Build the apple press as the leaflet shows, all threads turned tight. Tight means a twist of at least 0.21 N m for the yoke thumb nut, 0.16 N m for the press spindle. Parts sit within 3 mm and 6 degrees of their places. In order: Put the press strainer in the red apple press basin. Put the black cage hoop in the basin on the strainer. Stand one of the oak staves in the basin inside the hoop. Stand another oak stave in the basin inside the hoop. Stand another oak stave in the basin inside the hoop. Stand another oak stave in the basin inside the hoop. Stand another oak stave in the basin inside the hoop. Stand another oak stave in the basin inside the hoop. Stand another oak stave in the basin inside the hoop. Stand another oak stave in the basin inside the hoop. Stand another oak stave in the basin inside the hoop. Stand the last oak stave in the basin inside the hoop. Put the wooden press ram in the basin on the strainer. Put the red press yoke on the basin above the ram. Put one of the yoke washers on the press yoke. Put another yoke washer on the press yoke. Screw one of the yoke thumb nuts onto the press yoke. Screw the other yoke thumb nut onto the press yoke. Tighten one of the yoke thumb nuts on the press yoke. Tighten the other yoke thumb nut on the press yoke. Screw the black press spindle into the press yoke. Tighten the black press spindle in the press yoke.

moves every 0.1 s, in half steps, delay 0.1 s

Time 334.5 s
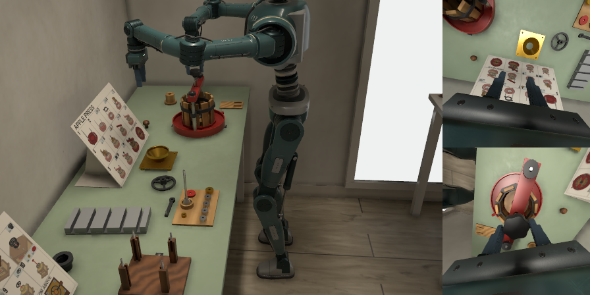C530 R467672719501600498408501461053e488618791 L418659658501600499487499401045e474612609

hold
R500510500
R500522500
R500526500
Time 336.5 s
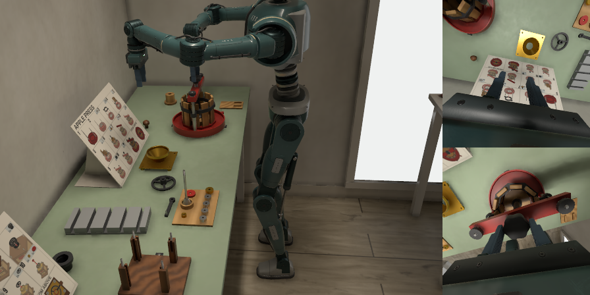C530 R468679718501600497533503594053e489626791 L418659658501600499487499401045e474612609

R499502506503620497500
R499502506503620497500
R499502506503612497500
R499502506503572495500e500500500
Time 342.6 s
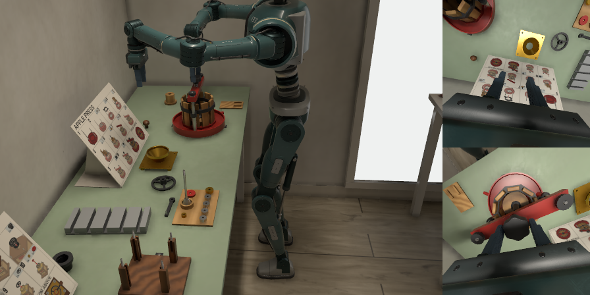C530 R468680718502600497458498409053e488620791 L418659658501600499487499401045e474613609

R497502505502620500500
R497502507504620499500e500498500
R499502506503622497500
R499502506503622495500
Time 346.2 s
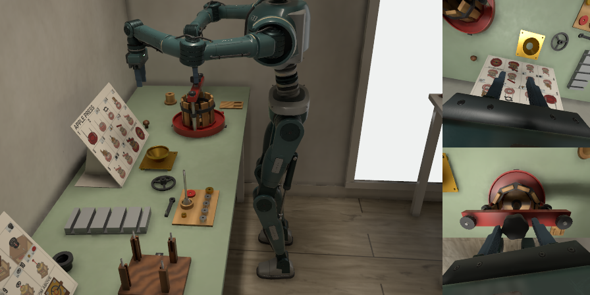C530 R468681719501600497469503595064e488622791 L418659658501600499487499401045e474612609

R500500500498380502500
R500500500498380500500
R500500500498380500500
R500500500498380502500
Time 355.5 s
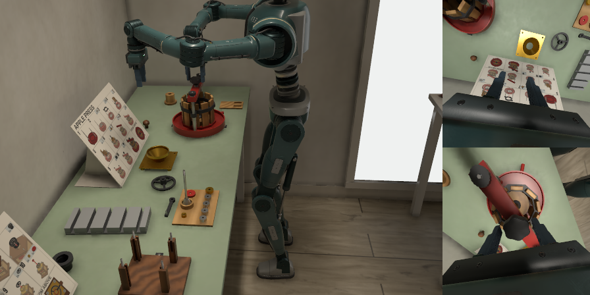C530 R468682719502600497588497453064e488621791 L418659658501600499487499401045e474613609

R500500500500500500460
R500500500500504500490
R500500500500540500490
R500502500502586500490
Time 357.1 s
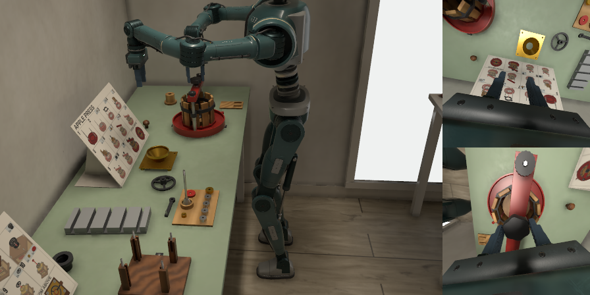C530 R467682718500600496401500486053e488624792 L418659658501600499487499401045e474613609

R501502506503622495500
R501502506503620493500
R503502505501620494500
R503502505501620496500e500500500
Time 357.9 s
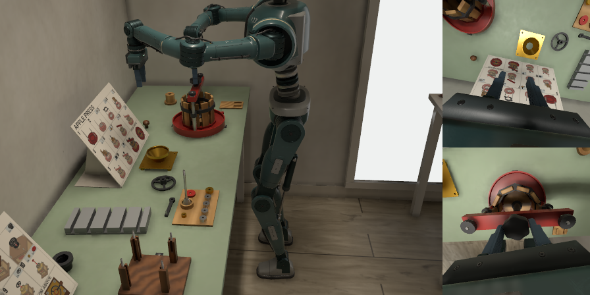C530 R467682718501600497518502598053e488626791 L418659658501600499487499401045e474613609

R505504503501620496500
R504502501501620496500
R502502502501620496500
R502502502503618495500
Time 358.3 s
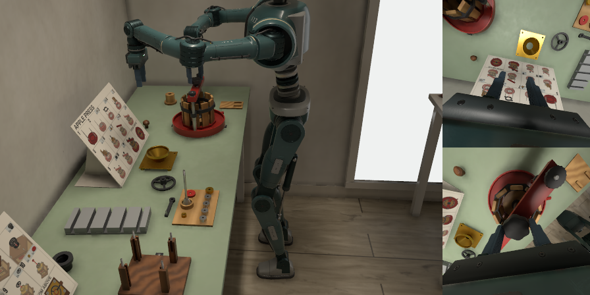C530 R467682719500600497582502558053e489628792 L418659658501600499487499401045e474613609

R502502500503582495500
R502502500501534496500
hold
hold
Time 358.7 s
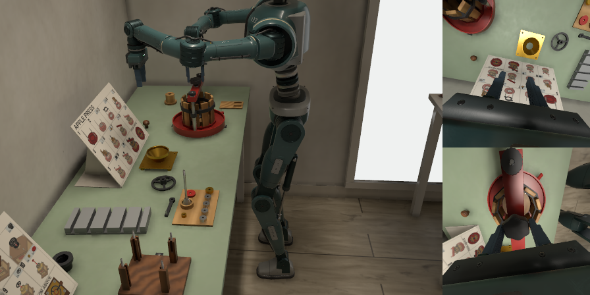C530 R467682719500600497600500503053e489629791 L418659658501600499487499401045e474613609

R502502500500500498512
hold
hold
hold
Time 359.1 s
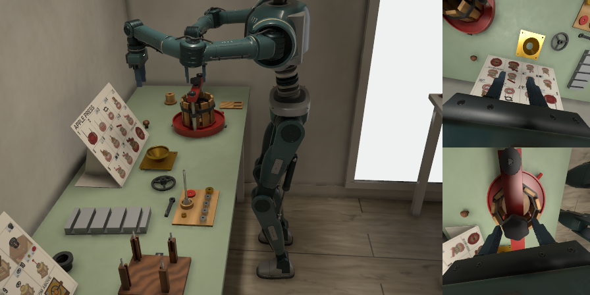C530 R468683719501600497600500503065e489630791 L418659658501600499487499401045e474613609

R500500500500482500500
R500500500500436500500
R500500500500398500500
R500500500498382502500e498482498
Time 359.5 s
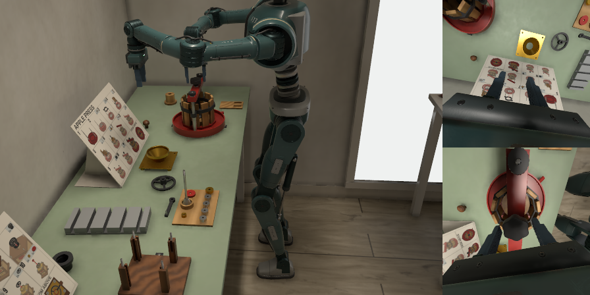C530 R468683719501600497597499523065e489629791 L418659658501600499487499401045e474613609

R498500500498380502500
R498500500498380502500
R500500500498380502500
R500500500498380502500
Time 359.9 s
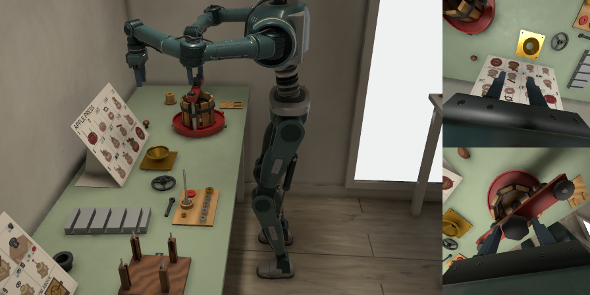C530 R467683719501600497545502589065e488627791 L418659658501600499487499401045e474613609

R500500500498380502500
R500500500498380500500
R500500500500380502500
R500500500500380502500
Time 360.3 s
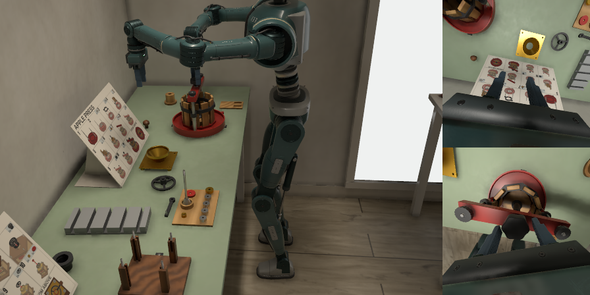C530 R467683719502600497449503586065e488625791 L418659658501600499487499401045e474613609

R500500500498380502500
R500500500498380500500
R500500502498380502500
R500500500498380502500
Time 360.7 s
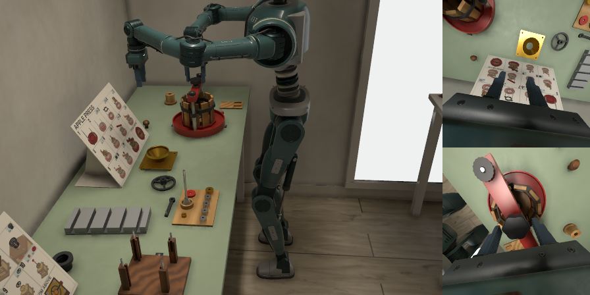C530 R468683719502600497403502526065e488625791 L418659658501600499487499401045e474613609

R500500500498380502500
R500500500498380500500
R500500500500380500500e497488497
R500500500500380502500
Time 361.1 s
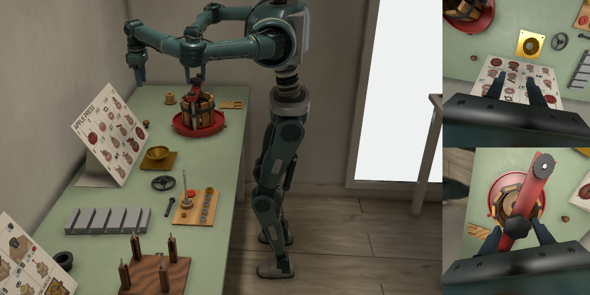C530 R468683719502600497419500441065e488624792 L418659658501600499487499401045e474613609

R500498500498380502500
R500500500498380502500
R500500500498380502500
R500500500498380500500
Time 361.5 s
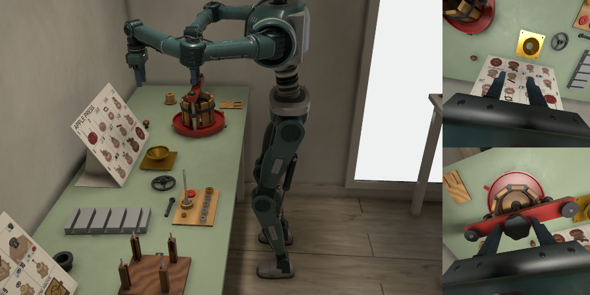C530 R468683719501600497494498400065e488622791 L418659658501600499487499401045e474613609

R500500500500380500500
R500500500500380502500
R500500500498398502500
R500500500498444500500
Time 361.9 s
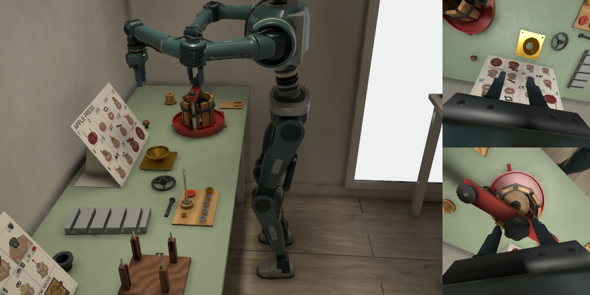C530 R468683719501600498573497432065e488622791 L418659658501600499487499401045e474613609

R500500500500482500500
hold
hold
R500500500500500500460
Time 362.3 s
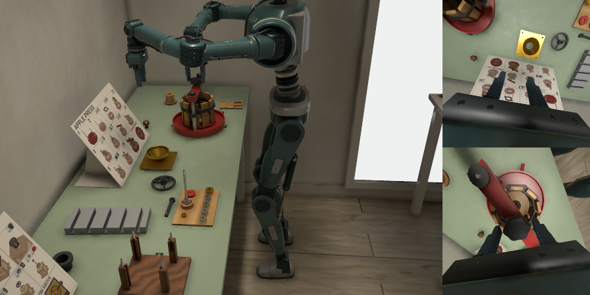C530 R468683719501600497588498453065e488622791 L418659658501600499487499401045e474613609

R500500500500500500460
R500500500500500500460
R500500500500500500460
R500500500500500500490
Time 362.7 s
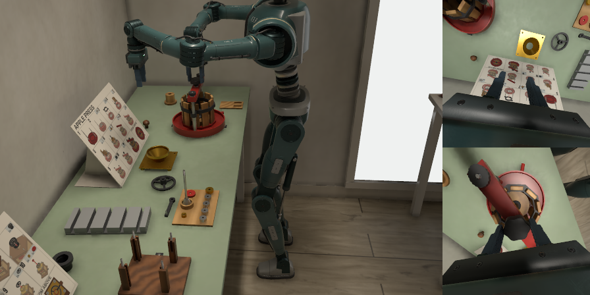C530 R468683719501600498588498453054e488622791 L418659658501600499487499401045e474613609

R500500500500500500490
R500500500500520500490
R500500500500564500500e500496500
R498500500502602500500
R498500500502618498500
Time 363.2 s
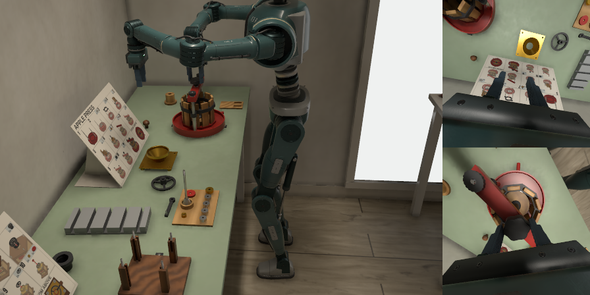C530 R468683719501600497577497436053e488622791 L418659658501600499487499401045e474613609

R498500502502620498500
R498500502502620500500
R498500502502620500500
R497500503502622498500
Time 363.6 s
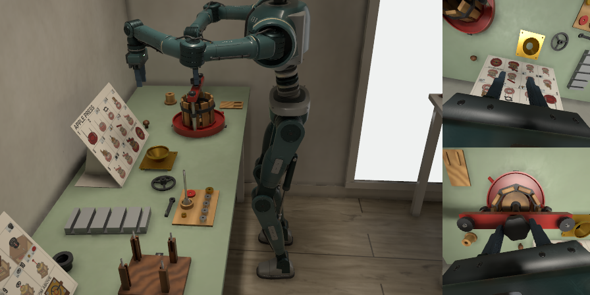C530 R468683718502600497500497400053e488623791 L418659658501600499487499401045e474613609

R497500505502622498500e500498500
R497500505504620499500
R499502504504620499500
R499502506503620497500
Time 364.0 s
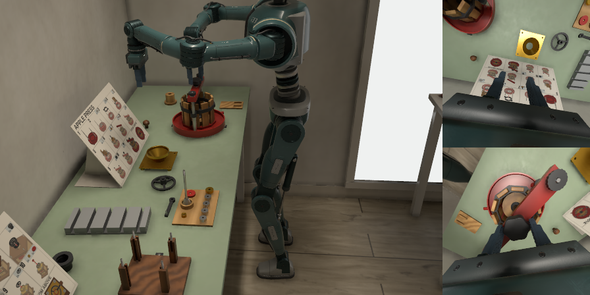C530 R468683718501600496423499437053e488623791 L418659658501600499487499401045e474613609

R499502506503620495500
R499502506503622495500
R501502506503622495500
R501500506503620495500
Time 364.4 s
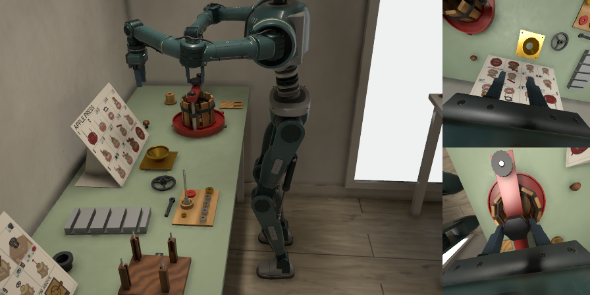C530 R467683718501600496402501520053e488625791 L418659658501600499487499401045e474613609

R501500506503620495500
R503500505501620496500
R503500503501620496500
R503500503501620494500
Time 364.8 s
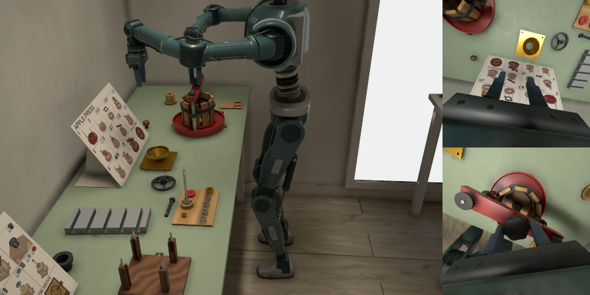C530 R467683718500600497453502588053e488626791 L418659658501600499487499401045e474613609

R503500503499620496500e503504503
R503500503500620498500
R503500503499620496500
R502500502499622496500
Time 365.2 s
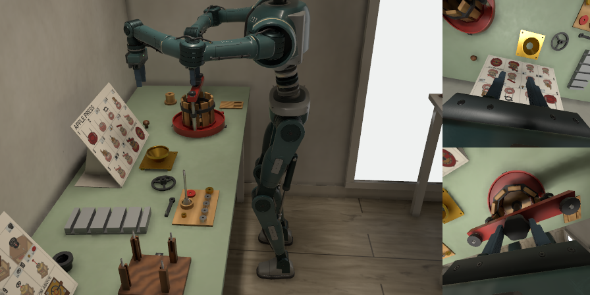C530 R467683718500600498539502592053e488627791 L418659658501600499487499401045e474613609

R502500502502622498500
R502500502502620498500
R502500502501600496500e500502498
R502500502501556496500
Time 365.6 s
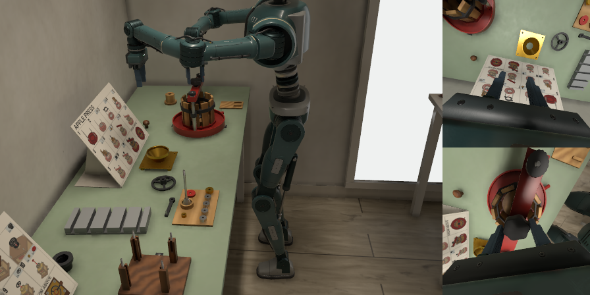C530 R467684719500600497596501528053e489630791 L418659658501600499487499401045e474613609

R502500502502518498500
hold
hold
R500500500502500498511
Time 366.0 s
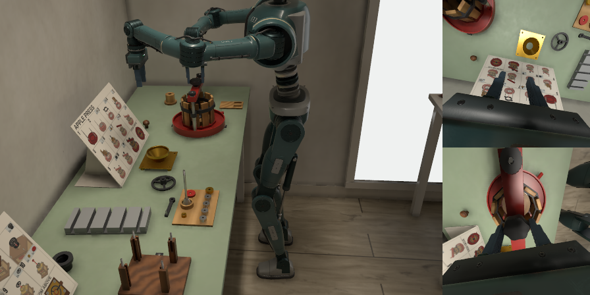C530 R467684719500600497600500503053e489630792 L418659658501600499487499401045e474613609

hold
hold
R500500500
R500500500500480500500
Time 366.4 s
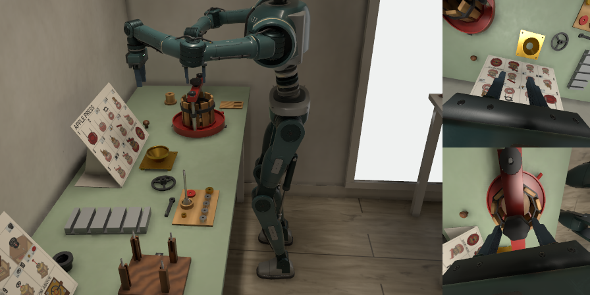C530 R467684719501600498600499503064e489630791 L418659658501600499487499401045e474613609

R500500500498436500500
R500500500498398500500
R500500500498384502500
R500500500498380502500
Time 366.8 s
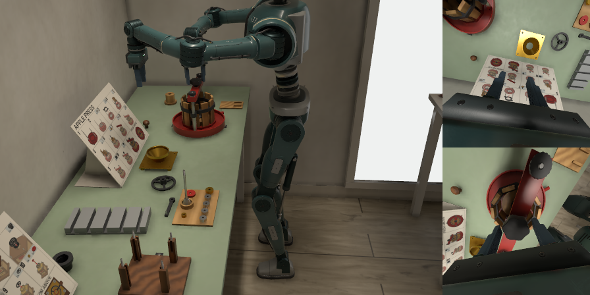C530 R467684719502600497585500553064e489629791 L418659658501600499487499401045e474613609

R500500502500380502500
R500500502500380502500
R500500500498380502500
R500500498498380502500
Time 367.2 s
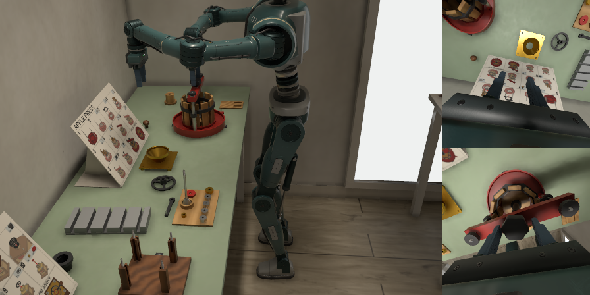C530 R467684719501600498513502599064e489628791 L418659658501600499487499401045e474613609

R500500500498380502500
R500500500498380500500
R500500500498380500500e498484498
R500500500498380502500
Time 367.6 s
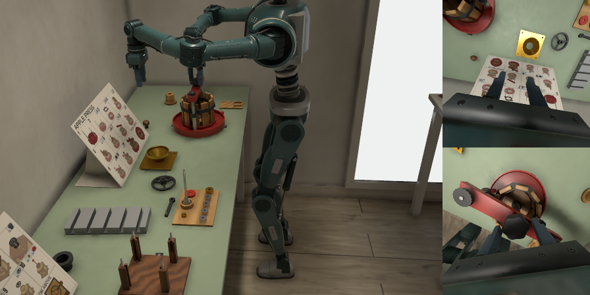C530 R467684719502600497432503573064e488626791 L418659658501600499487499401045e474613609

R500498500498380502500
R500500502498380502500
R500500500498380502500
R500500500500380502500
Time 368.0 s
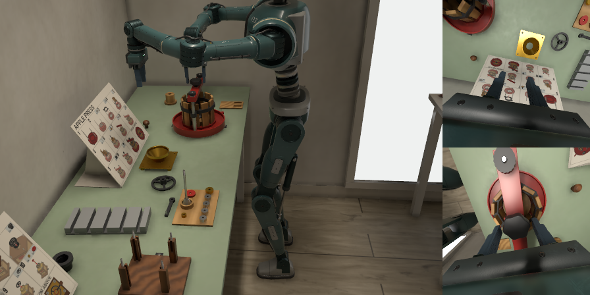C530 R468684719501600497400501493064e488624791 L418659658501600499487499401045e474613609

R500500500500380502500
R500500500498380500500
R500500500498380500500
R500500500498380502500
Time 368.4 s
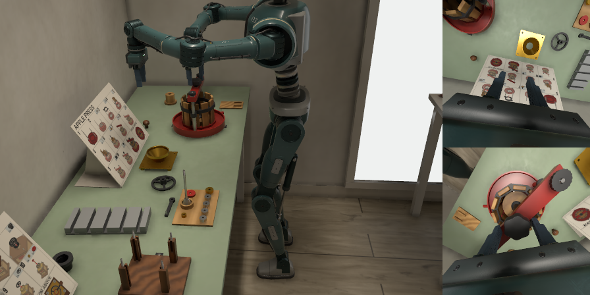C530 R468684719502600497442499418064e488623791 L418659658501600499487499401045e474613609

R500500500498380502500
R500500500500380502500
R500500500500380502500
R500500500498380500500e500492500
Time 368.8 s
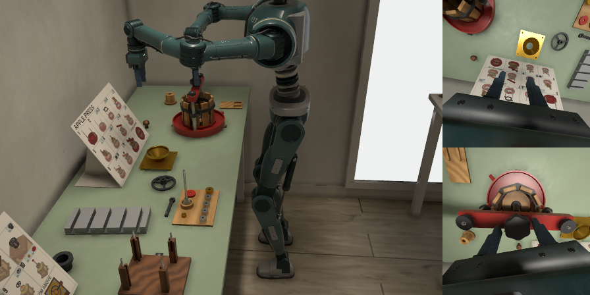C530 R468684719501600498527498404064e488623791 L418659658501600499487499401045e474613609

R500500500498380500500
R500500500498398502500
R500500500500442502500
hold
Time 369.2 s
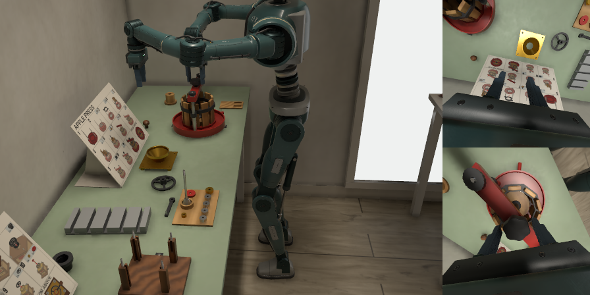C530 R468684719501600497587497450064e488622791 L418659658501600499487499401045e474612609

R500500500
hold
R500500500500500500493
hold
R500500500500500500493
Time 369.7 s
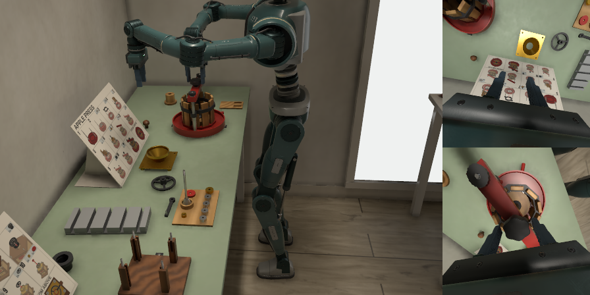C530 R467684719501600498588498453061e488621791 L418659658501600499487499401045e474612609

R500500500500500500493
R500500500500500500493
hold
R498500500500518500493
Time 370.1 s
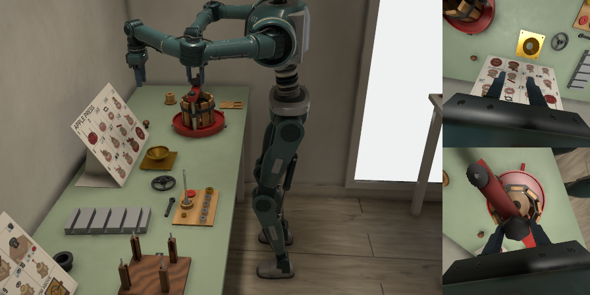C530 R468684719501600498588498453054e488621791 L418659658501600499487499401045e474612609

R498500500500562500504
R498500500502598498500
R498500500502612498500
R498502500500614498500e500498500
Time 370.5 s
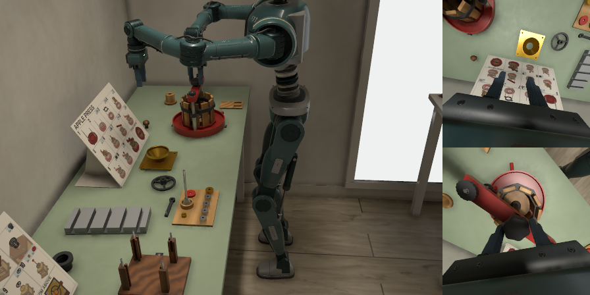C530 R468684719501600498564497423053e488622791 L418659658501600499487499401045e474612609

R498502502500616500500
R497502503502616500500
R497502503502616498500
R497502505502616498500
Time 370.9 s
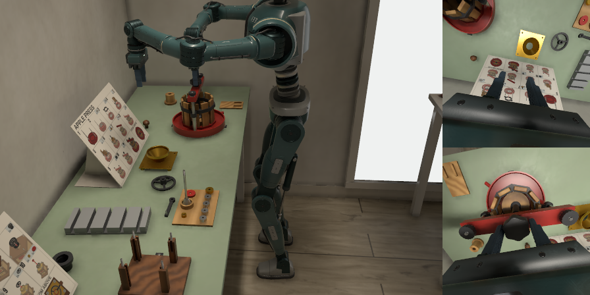C530 R468684718502600497485498401053e488622791 L418659658501600499487499401045e474613609

R497502505502616500500
R497502505504616499500
R497502507503616497500
R499502506503616497500
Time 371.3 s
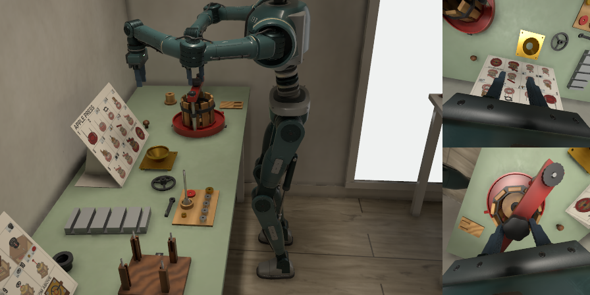C530 R468684718501600496416499445054e488624791 L418659658501600499487499401045e474613609

R499502506503616497500
R499502506503614497500
R501502506503614495500e500500500
R501502506503616495500
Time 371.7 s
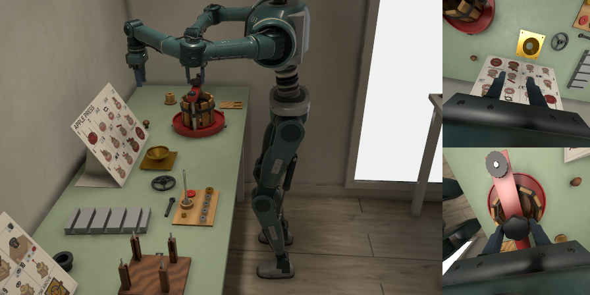C530 R467684718500600496403501526053e488626791 L418659658501600499487499401045e474613609

R501502506503616495500
R503502505501614496500
R503502505501614496500
R503502503501616496500
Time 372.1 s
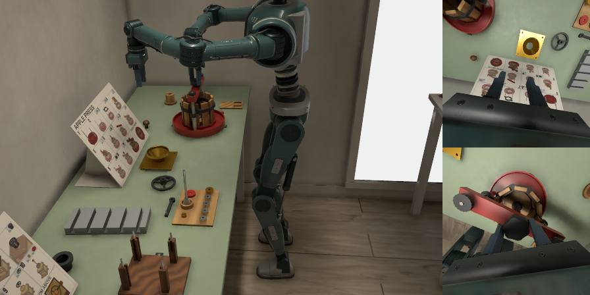C530 R467684718501600497455503589053e488626791 L418659658501600499487499401045e474613609

R503502503501616496500
R503502503502602498500
R503502503502566498500
R502502502502538498500
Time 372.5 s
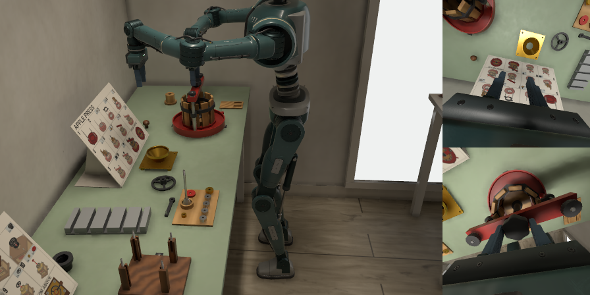C530 R467684718501600497533503594053e489629791 L418659658501600499487499401045e474613609

R502502502502528498500
R502502502502526500500
R502502502502526500500
R500502502502526500500
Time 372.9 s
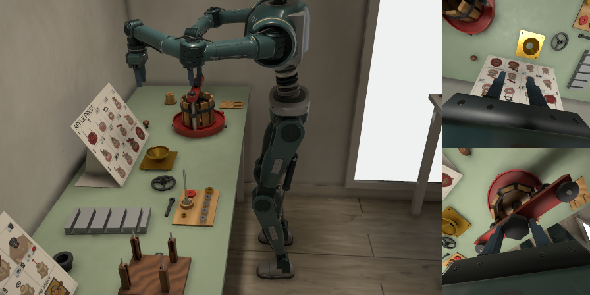C530 R467684718501600497554502584054e489629791 L418659658501600499487499401045e474613609

R501502504500524498500e500496502
R501502504500524498500
R501502504502526500500
R501502504502522500500
